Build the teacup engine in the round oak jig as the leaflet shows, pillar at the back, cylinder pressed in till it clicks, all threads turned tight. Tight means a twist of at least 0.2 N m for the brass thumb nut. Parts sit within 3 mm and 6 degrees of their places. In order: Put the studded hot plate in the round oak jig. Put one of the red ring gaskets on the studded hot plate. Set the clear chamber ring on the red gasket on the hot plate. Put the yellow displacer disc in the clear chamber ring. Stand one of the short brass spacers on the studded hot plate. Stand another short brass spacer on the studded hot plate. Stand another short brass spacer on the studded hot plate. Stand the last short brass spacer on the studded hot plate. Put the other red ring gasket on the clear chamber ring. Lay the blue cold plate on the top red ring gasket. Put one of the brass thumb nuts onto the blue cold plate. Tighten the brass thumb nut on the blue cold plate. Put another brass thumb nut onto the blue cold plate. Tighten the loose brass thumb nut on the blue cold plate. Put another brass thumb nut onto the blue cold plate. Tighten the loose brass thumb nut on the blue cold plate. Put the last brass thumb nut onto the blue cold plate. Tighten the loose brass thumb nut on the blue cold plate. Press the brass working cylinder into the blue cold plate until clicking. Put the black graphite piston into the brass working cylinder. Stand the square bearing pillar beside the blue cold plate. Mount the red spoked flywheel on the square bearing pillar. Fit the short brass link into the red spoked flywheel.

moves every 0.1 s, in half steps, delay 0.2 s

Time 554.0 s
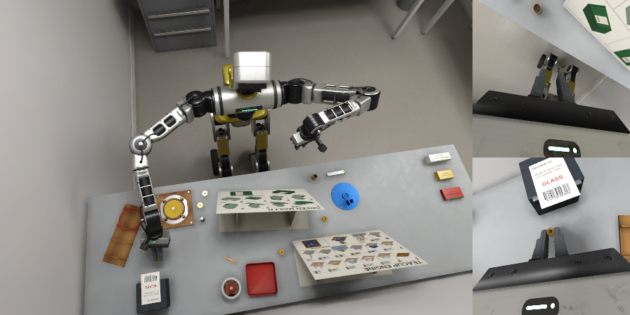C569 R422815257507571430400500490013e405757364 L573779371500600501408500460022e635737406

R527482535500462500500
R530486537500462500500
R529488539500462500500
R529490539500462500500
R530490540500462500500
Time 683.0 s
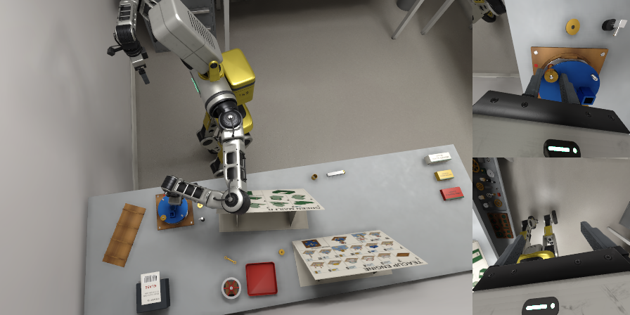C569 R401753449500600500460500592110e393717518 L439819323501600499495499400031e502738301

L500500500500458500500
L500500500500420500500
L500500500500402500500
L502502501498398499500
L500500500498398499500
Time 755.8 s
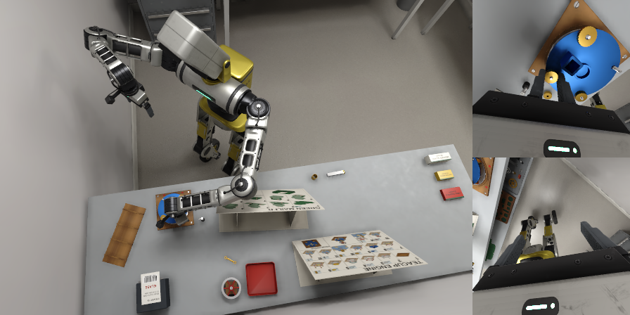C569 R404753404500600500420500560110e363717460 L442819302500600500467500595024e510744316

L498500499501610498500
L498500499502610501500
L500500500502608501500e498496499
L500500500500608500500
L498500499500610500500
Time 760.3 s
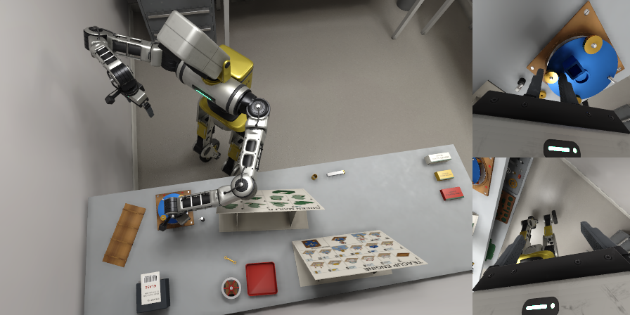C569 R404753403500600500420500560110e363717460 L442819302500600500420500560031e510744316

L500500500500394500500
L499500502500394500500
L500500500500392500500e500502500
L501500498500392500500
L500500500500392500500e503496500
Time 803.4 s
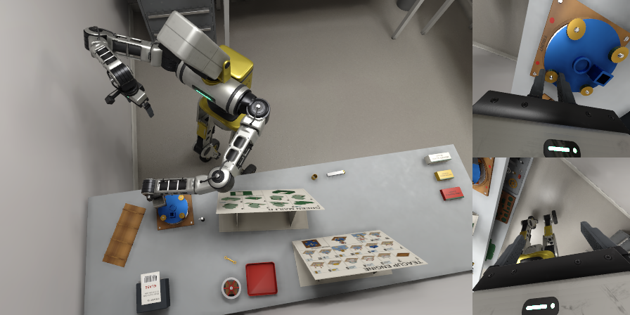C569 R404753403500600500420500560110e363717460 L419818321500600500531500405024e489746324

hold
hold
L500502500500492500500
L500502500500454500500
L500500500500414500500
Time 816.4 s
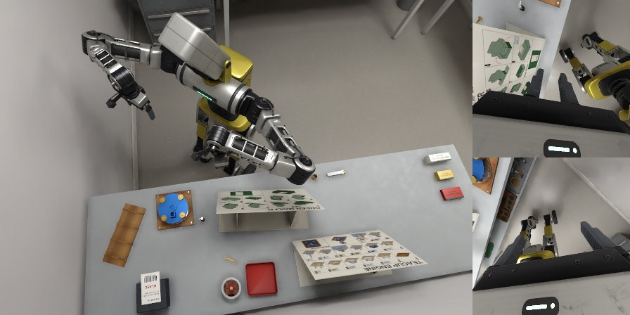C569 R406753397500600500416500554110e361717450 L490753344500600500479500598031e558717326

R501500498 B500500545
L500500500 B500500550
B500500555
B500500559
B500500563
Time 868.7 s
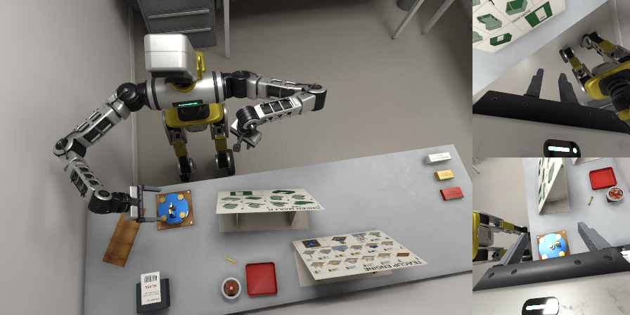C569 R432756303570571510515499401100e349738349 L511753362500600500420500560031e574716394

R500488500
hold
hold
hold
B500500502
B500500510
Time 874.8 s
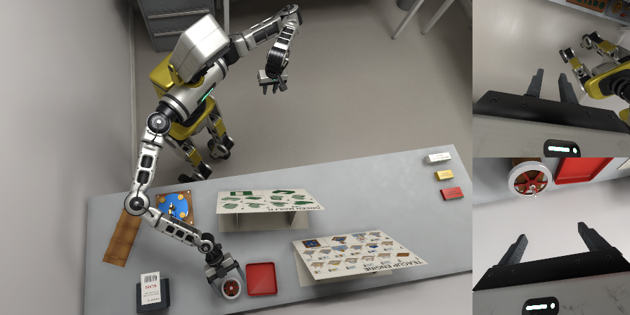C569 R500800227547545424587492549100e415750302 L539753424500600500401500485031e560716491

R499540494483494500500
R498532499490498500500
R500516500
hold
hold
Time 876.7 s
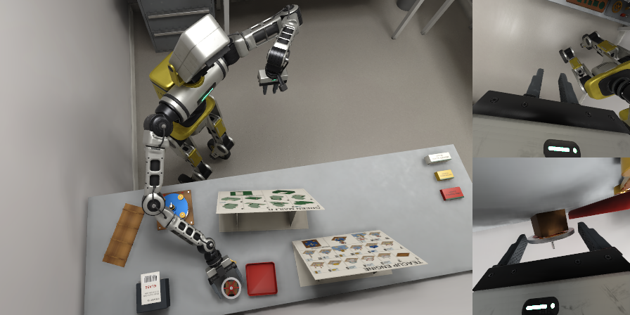C569 R500824225551534421584500554100e423768307 L539753424500600500401500485031e560716491

R500500500501498498460
R500500500500498500460
R498500499500500500460
R500500500500500500490
R500500500500500500490
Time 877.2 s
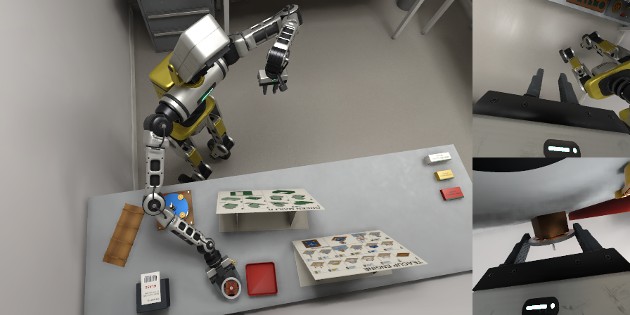C569 R500824225551534421584500555083e423768307 L539753424500600500401500485031e560716491

R500500500500500500490
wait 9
R500486500
R500470500
R500456500
R500452500
R500458500
R502468501
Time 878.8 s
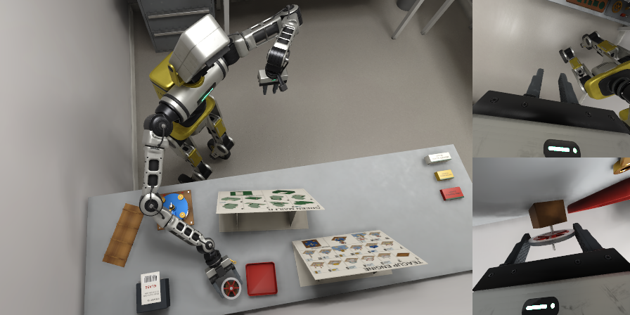C569 R500816225551534421584500555083e419763305 L539753424500600500401500485031e560716491

R498478509
R494484518
R495490524
R495496524
R498500516
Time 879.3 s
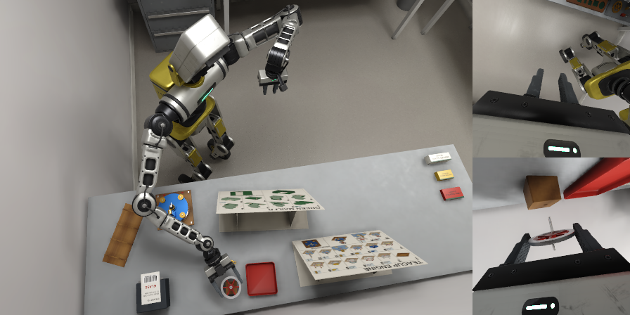C569 R499810229551534421584500554083e415759304 L539753424500600500401500485031e560716491

hold
hold
hold
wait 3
R500480500
R500458500
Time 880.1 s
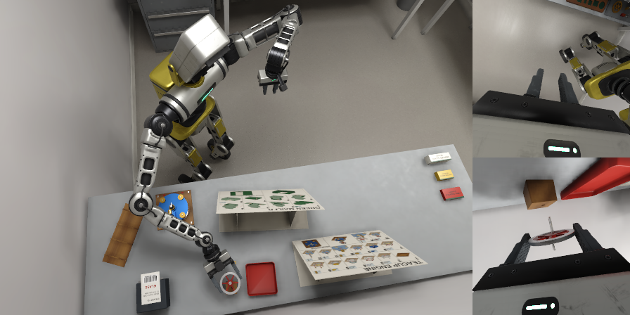C569 R499810231551534421584500555083e413758304 L539753424500600500401500485031e560716491

R498444499
R500444500
R501454498
R501468498
R500482500
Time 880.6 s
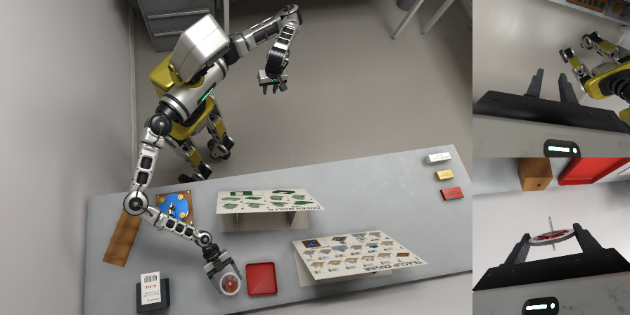C569 R499797231551534421584500555083e410752303 L539753424500600500401500485031e560716491

R500494500
hold
hold
B500500499
B500500492
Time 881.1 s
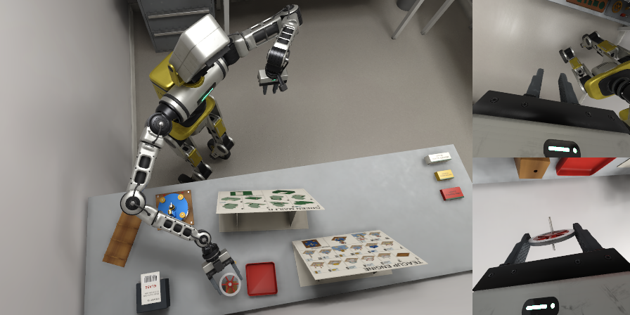C569 R499795231551534421584500555083e409751303 L539753424500600500401500485031e560716491

B500500480
R498500499 B500500465
R496500499 B500500453
L500500497 B500500442
R497500500 B500500435
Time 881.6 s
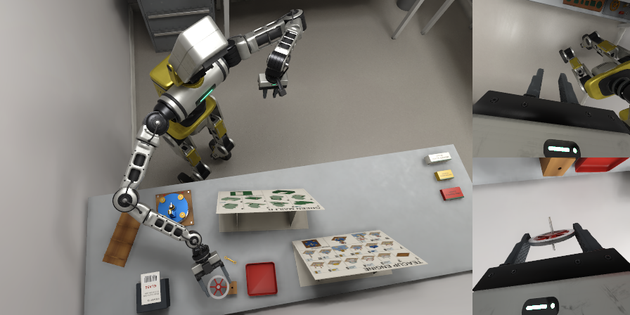C569 R474795226542534416590500544083e397751308 L538753414500600500400500497031e566716480

B500500430
B500500428
B500500430
B500500435
B500500442
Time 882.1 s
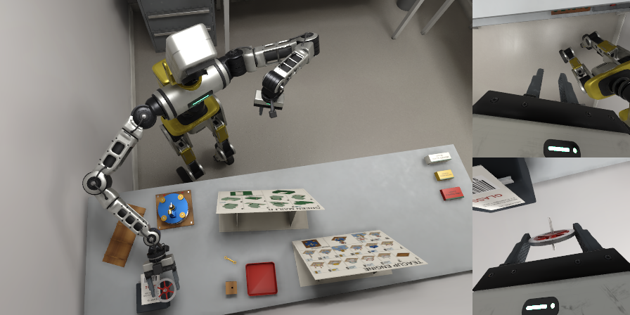C569 R420795227518534408598499519083e368751326 L531753391500600500403500524031e576716447

B500500452
B500500464
R503498500 B500500478
L502500501
R504500498
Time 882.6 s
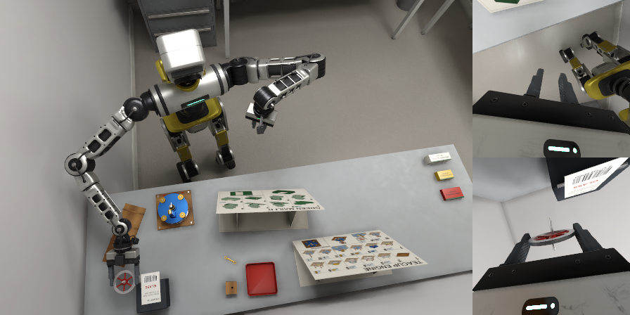C569 R392795234505534406600499505083e353751341 L525753380500600500407500537031e578716427

R504500498 L500500503
hold
hold
hold
R502500504502500501500
R504502525510500503500
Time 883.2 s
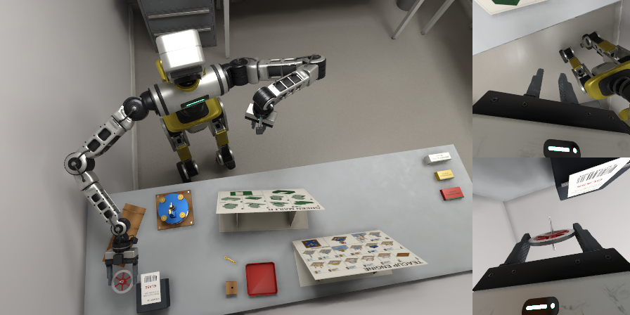C569 R394795233505534406600500505083e353751341 L526753380500600500407500537031e578716427

R505504551521502505500
R509508579531504508500
R512510598540504510500
R513512614547502510500
R517514622552502511500
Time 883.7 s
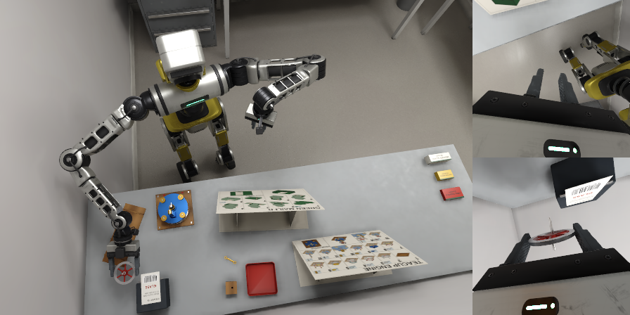C569 R395796247501551414600504503083e348745345 L526753380500600500407500537031e578716427

R517514625550502513500
R520510624550504513500
R524508625552504514500
R530510624553504512500
R537508622552504511500
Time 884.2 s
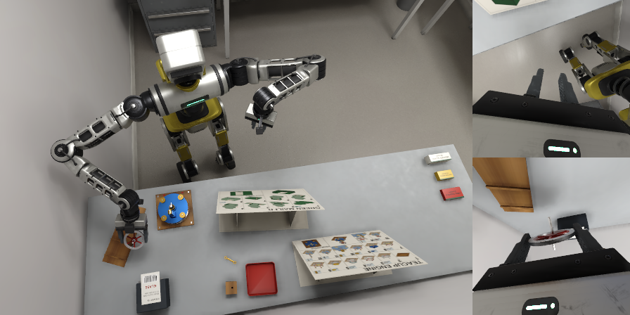C569 R400799280492583445599513504083e345741348 L526753380500600500407500537031e578716427

R541506620550504513500
R545506618552504514500e542506454
R552504611550504513500e557512447
R569502581548504513500e578520436
R583504546546504512500e596528431
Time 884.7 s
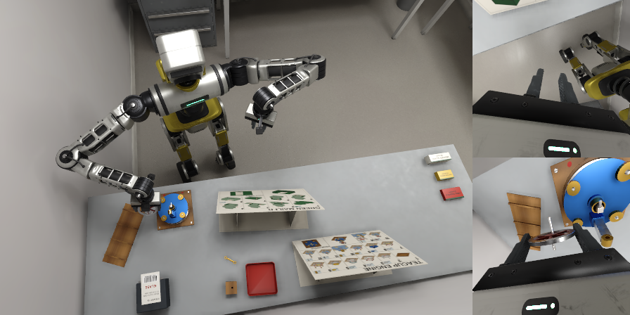C569 R412801315479598494597522510083e354744338 L526753380500600500407500537031e578716427

R577502507540502510500e593518442
R557500480531502505500e579496457
R533498469520502503500e553480472
R515498469513502502500e532482484
R504500481e519490491
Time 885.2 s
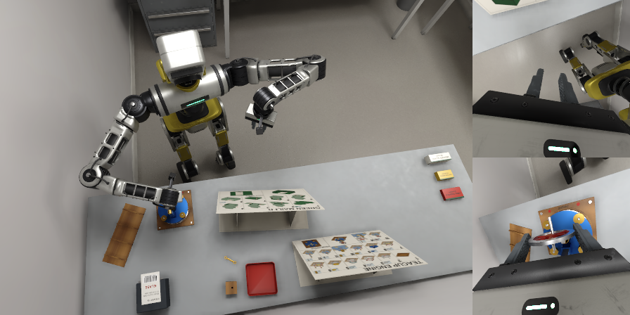C569 R428801318471592526596525516083e376745324 L526753380500600500407500537031e578716427

hold
R500500500
hold
hold
hold
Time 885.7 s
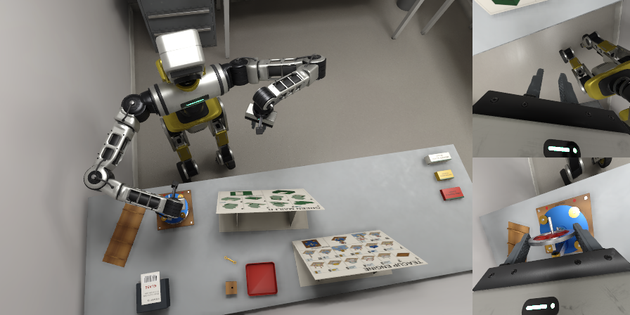C569 R429801315471591530595525516083e378744323 L526753380500600500407500537031e578716427

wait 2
R501500496
R502500491e505488496
R502500491499498502500e505484496
R503498490e504492498
R501500488e504494498
R501500488
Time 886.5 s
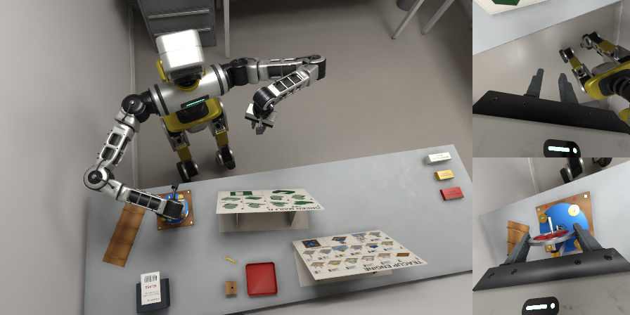C569 R430801313470591529595526517083e379742323 L526753380500600500407500537031e578716427

R500500500
R500500507
hold
hold
hold
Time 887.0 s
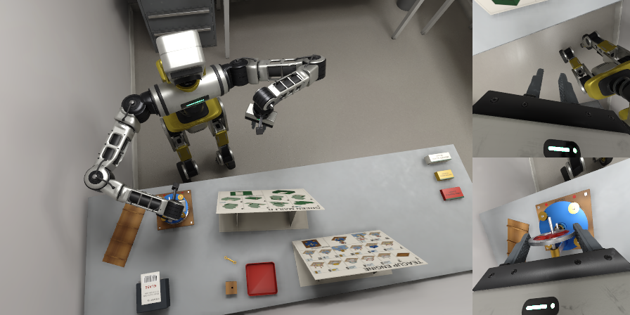C569 R430801312470591529595526517083e380741323 L526753380500600500407500537031e578716427

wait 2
R500500497
R500500493
R502500491
R503500492
R503500492
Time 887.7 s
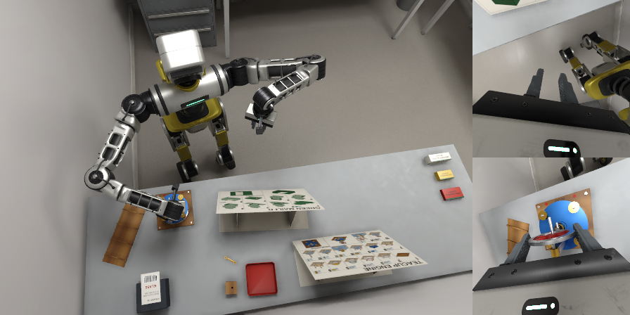C569 R430801311470591529595526517083e380741322 L526753380500600500407500537031e578716427

R502500491
R502500491
R502500491
R500500493
R500500493
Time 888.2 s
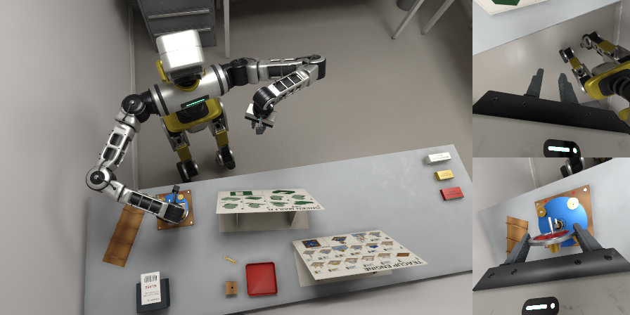C569 R430801309470591529595526517083e381742322 L526753380500600500407500537031e578716427

hold
hold
hold
R500500500497500510500e516494495
R498500499495500524500e540478487
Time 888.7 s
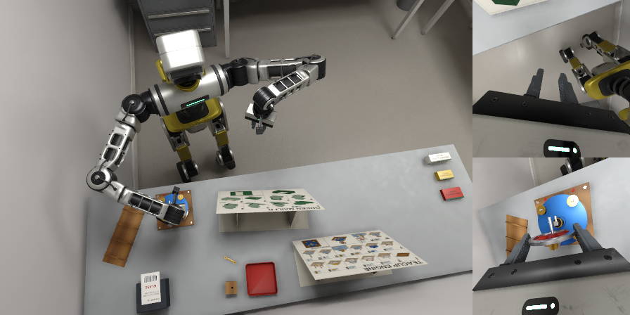C569 R430801308469591529595527516083e382742322 L526753380500600500407500537031e578716427

R498500499494500538500e562470484 Le500500500
R497498500493500547500e578472483
R497498500493500542500e573476489 Le498498499
R498498499495500531500e556484494
R498500499496500515500
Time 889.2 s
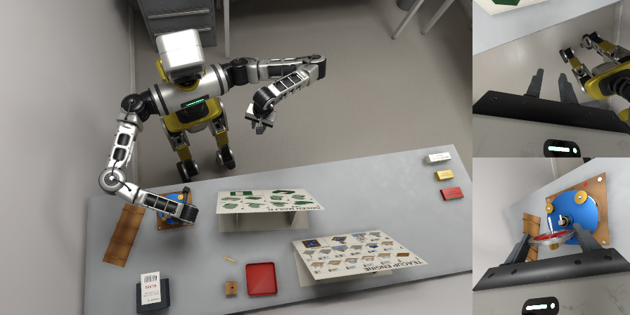C569 R430801308439576524579560514083e398735318 L526753380500600500407500537031e578716427

R500500500499500504511
hold
R500500500
hold
R500500500500500497500
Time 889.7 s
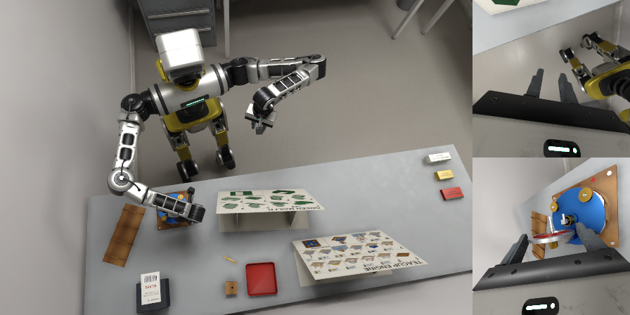C569 R430801308436573523577563513094e402734318 L526753380500600500407500537031e578716427

R500502500501500488500e489480502
R501504498504502478500
R503502500505502466500e451484506
R503502500507500458500
R502502501506500462500
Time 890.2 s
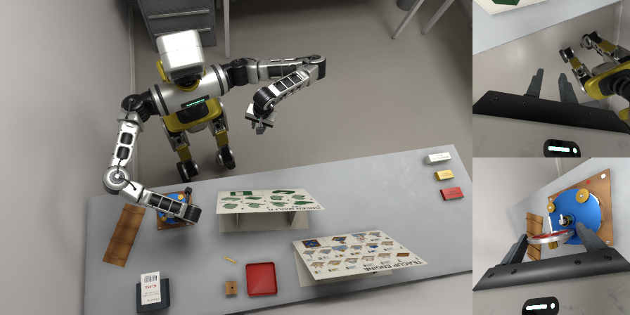C569 R430801308448582525586550514094e396731319 L526753380500600500407500537031e578716427

R502502501505500474500
R503500500502500487500
R501500498501500496460
R500500500500500500460
R499500502500500500460
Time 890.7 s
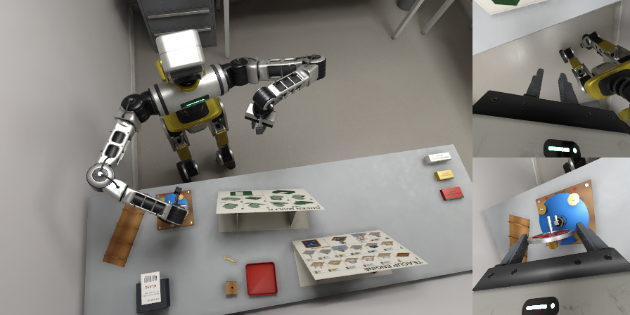C569 R430801308467590528594530515083e386731321 L526753380500600500407500537031e578716427

R500500500500500500490
R500500500500500503490
R500500500499500512490
R498500499497502520500
R497500500493502532500
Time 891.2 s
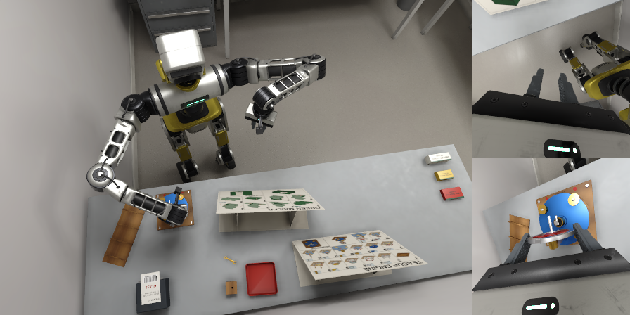C569 R430801308463589528593533515083e387731320 L526753380500600500407500537031e578716427

R497498500492500541500e567496490
R497498500493500537500
R498498499495502526500
R498500499498502513500
R500500500499500504500
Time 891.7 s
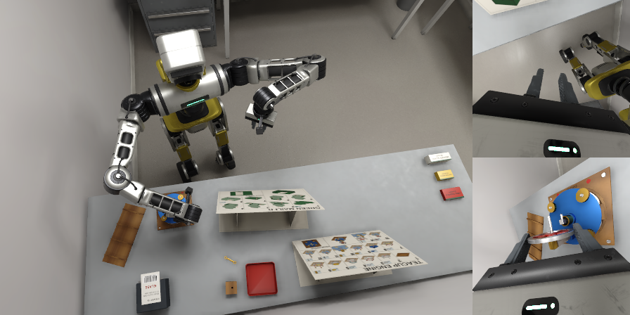C569 R430801308437574524578562511083e402731318 L526753380500600500407500537031e578716427

hold
hold
R500500500500500500511
hold
hold
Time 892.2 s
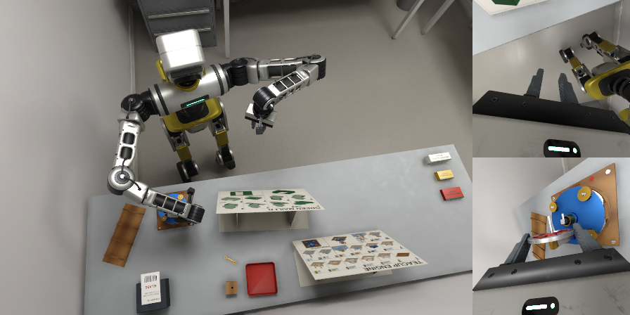C569 R429801308437574524577563511094e403732318 L526753380500600500407500537031e578716427

hold
R510490497
R523474492e522484501
R533462489498504499500e533470502
R533456489494514501500e532468504
R528450499490526503460e518468506
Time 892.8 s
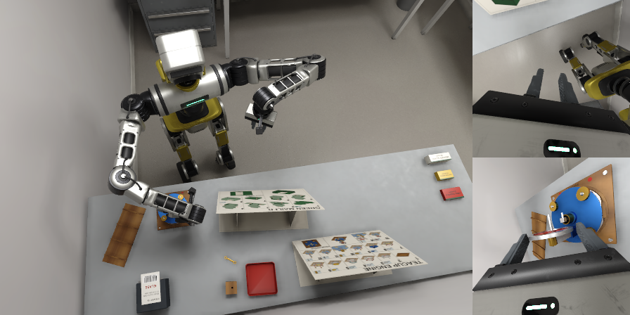C569 R433797307437574524577563511094e407728318 L526753380500600500407500537031e578716427

R520438510486536502460e501464506
R509424524483546502460e484442511
R500410540479554505468e465430517
R492410554478558506500e446436519
R488424570478560506500e432444524
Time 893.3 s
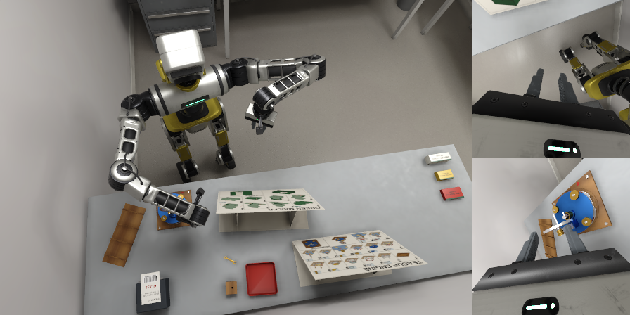C569 R438777311447577535572563472022e405715321 L526753380500600500407500537031e578716427

R482456584478562503500e424458526
R480498595478562503500e419482522
R483534587479558505500
R490560564482552504500
R494566545485546504500
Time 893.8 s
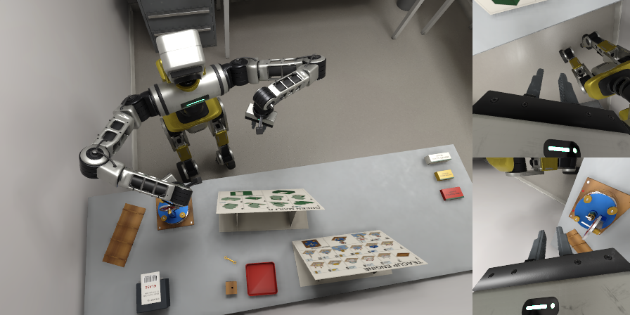C569 R434770333466584542540554426022e385706327 L526753380500600500407500537031e578716427

R494562535488538503500e468530499
R495550526489530502500e470538497
R497538520492522501500e477532498
R498524513494514501500
R499510504
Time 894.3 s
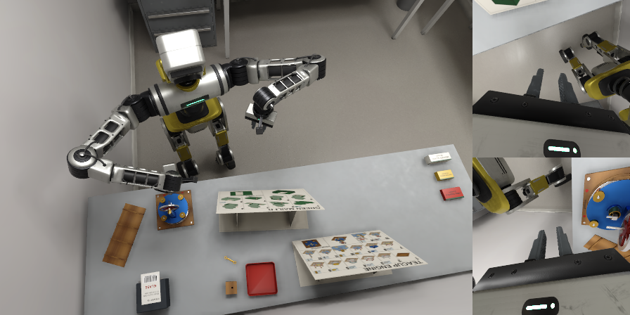C569 R433784342477588541513545412022e377713327 L526753380500600500407500537031e578716427

R500502500500502500500
hold
hold
B500500503
B500500510
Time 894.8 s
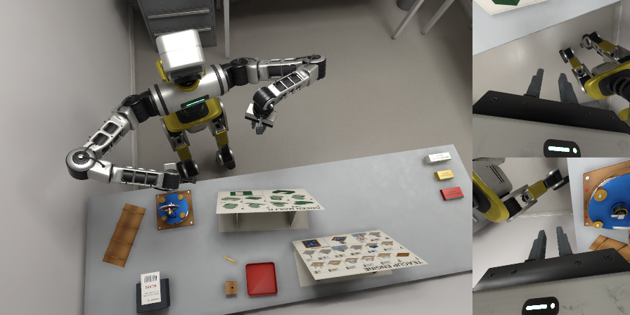C569 R433786343479589541509544410022e377714327 L526753380500600500407500537031e578716427

B500500521
B500500533
R502500501 L502500501 B500500544
B500500553
B500500561
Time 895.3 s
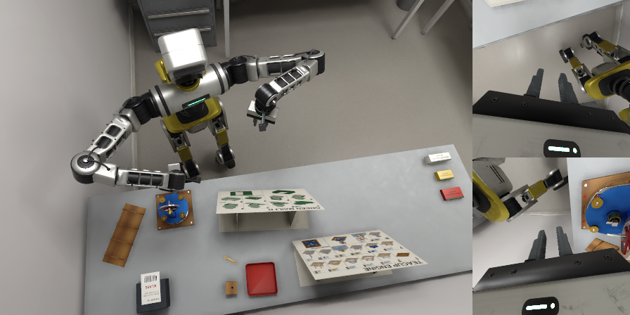C569 R441786341475589539517544412022e387714320 L530753388500600500404500528031e577716439

B500500567
B500500572
L500500503 B500500575
B500500577
R502500501 L500500500 B500500577
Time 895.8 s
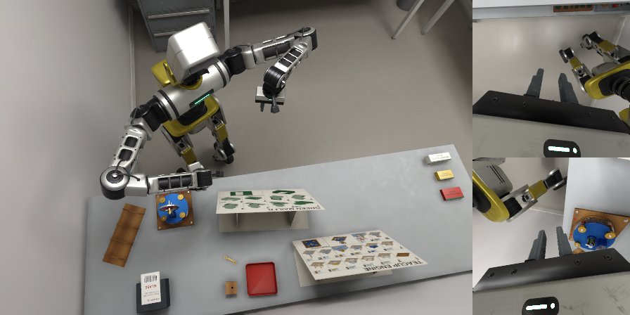C569 R463786342465589531540544419022e416714307 L537753410500600500400500502031e569716472

B500500575
B500500572
B500500566
R498500499 B500500559
B500500551
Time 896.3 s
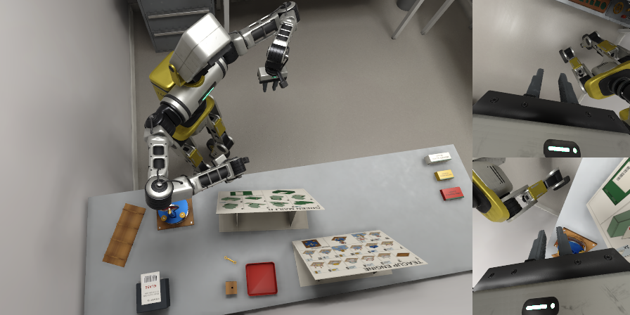C569 R486786349458589520560544433022e451714303 L538753434500600500403500474031e552716503

B500500542
B500500532
B500500521
L500500497 B500500509
R498500499
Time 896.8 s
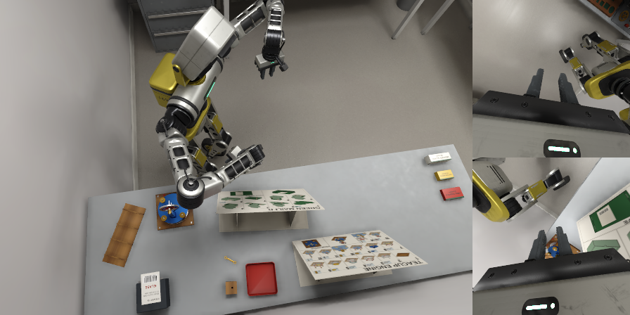C569 R497786355456589514570544443022e469714304 L536753447500600500408500460031e540716517

hold
hold
hold
R500484480498506499500
R499466457497512498500
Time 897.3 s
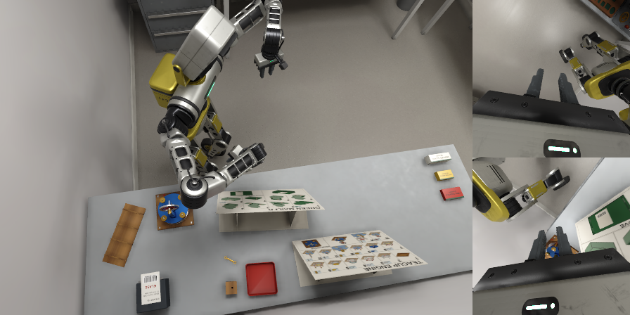C569 R497786355456589514570544443022e469714304 L536753447500600500408500460031e540716517

R498450439495518496500
R499438424491522496500
R500430416491524496500
R500426410492524494500e438496494
R500428406491524496500e446498495
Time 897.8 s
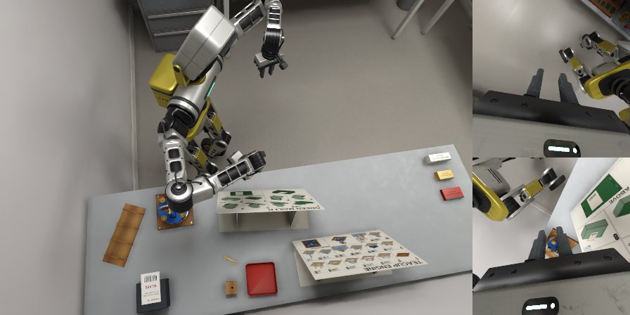C569 R497772337462591516560538429022e452714299 L536753447500600500408500460031e540716517

R498434402491526496500e460500497
R499446394489526494500e467502498
R498458389489526494500e478504499
R499474384491526496500e488506499
R499488380491526496500e496504499
